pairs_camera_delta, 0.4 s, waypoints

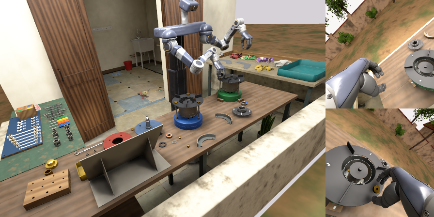R 525 -290 1652, 10 88 47, 46 38 -80, 43, tips 15 16 125, 24 75 126, 6 73 126, -10 40 66, -21 39 60. L 747 -550 1651, 8 88 47, -47 -38 80, 22, tips 15 -28 124, 24 -65 125, 6 -65 125, -10 -41 65, -22 -39 59. Base. Camera 782, -9 -88 -47

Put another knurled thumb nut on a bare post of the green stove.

R: position x=-101 y=-61 z=-109 rotation rx=-0.4 ry=-2.0 rz=-1.2 grip=-5 thumb thumb_x=+0 thumb_y=+4 thumb_z=-1 index index_x=+0 index_y=-2 index_z=-1 middle middle_x=+0 middle_y=+0 middle_z=+0 ring ring_x=+0 ring_y=+0 ring_z=+0 little little_x=+0 little_y=+0 little_z=+0 | L: position x=+0 y=+0 z=+0 rotation rx=+0.1 ry=+0.1 rz=+0.0 grip=-1 thumb thumb_x=+0 thumb_y=+0 thumb_z=-1 index index_x=+0 index_y=-1 index_z=+0 middle middle_x=+0 middle_y=+0 middle_z=+0 ring ring_x=+0 ring_y=+0 ring_z=+0 little little_x=+0 little_y=+0 little_z=+0 | base forward=+0 left=+0 turn_left=+0.0
